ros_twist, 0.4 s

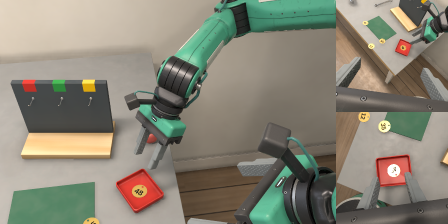R 604 -63 120, 34 29 -90, 64 -76 0, 46. L 468 188 341, 59 -46 -67, -62 -79 1, 110. Camera 538 472 759, 2 -73 -68, -100 -3 0

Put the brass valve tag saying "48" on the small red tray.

finished: true
